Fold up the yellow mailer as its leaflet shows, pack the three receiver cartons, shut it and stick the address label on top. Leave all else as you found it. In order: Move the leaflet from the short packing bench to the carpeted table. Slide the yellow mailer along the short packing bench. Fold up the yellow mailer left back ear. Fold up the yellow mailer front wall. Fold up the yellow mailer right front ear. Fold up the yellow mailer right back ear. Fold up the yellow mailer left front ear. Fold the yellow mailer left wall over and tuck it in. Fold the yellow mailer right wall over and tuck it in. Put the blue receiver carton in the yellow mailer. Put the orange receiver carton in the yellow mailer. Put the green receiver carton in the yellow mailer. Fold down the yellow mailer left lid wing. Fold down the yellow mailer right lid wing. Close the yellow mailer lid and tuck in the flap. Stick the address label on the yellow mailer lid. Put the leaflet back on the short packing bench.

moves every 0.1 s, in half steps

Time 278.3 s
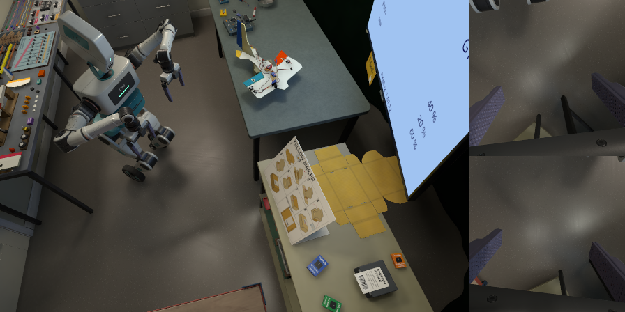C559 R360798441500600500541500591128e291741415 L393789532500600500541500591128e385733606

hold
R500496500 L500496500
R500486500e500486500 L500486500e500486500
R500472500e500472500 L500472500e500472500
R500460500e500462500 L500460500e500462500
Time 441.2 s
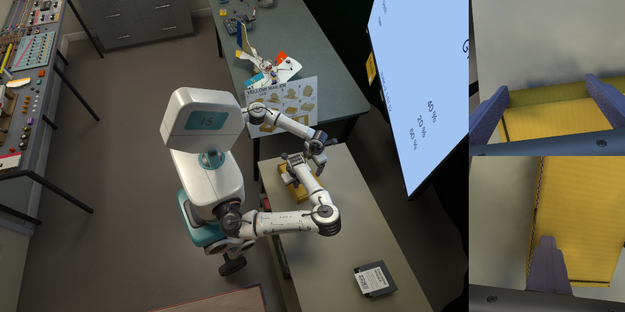C559 R557810384513599506590486540000e562715312 L581816415505600503540500408112e510740445

R500470498 L500456500
R498426498 L502414502502504500486
R494396499 L511412508508510497500
R489392496 L520442513515516493468
R491394495e478450477 L532468519521522491500
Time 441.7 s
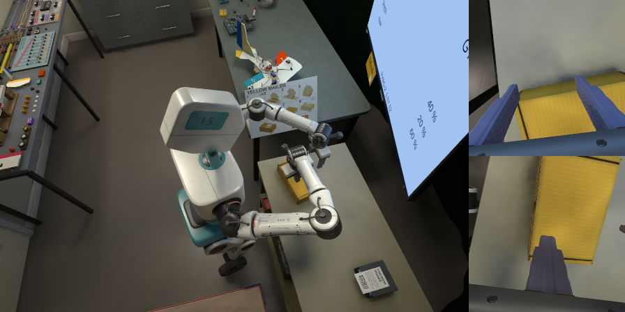C559 R556788384513599506590486540000e559706308 L584799417509599510531506405079e511731444

R489396494e475450484 L536484522523526490484
R487394494 L536494522525526490500
R487396494 L536496522524526488489
R489396494 L536494522524526488500
R489396496 L536494522524526488491
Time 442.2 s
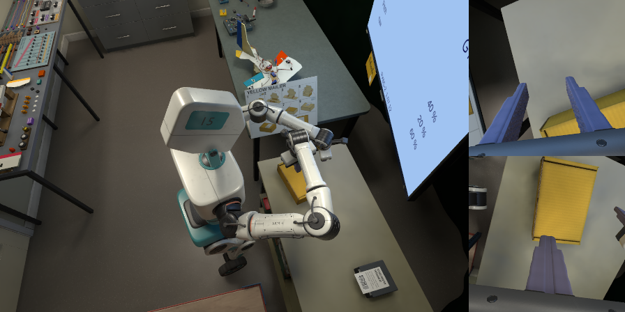C559 R553759382513599506590486540000e552695303 L594797423524593528509526404047e512729439

R490396500e472458501 L536494520525526490500
R493398505500500498510 L536496520525528490492
R499402520503500493507 L536494522524528488500
R510408539504500489510 L536494522524526488495
R520418558506500487500 L538494522524526488500
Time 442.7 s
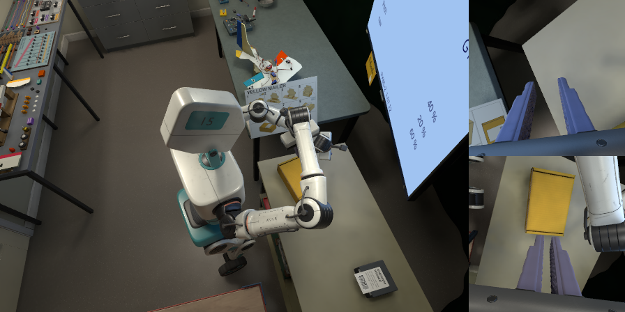C559 R553732388518598509590480540007e545685308 L604796429542582540489548413033e512728439

R528430574507500483507 L538494520523526490500
R536442585509502480500 L536494520523526490500
R539450591511500478508e471478568 L536494520524526488500
R540454593513500478500e469482568 L536494520524526488500
R542454592513500478506e471488570 L531492517523524490500
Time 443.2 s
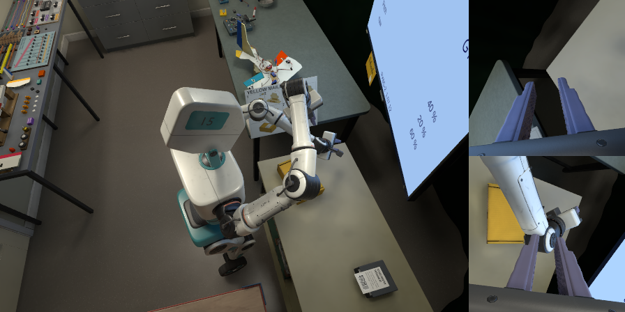C559 R563717411536592516584461537029e538678327 L614794434560567544475568431033e511729440

R542454594513500478500 L520496511513516494500
R539458589511500478500
R525474555508500485500 L500500500
R511492518
hold
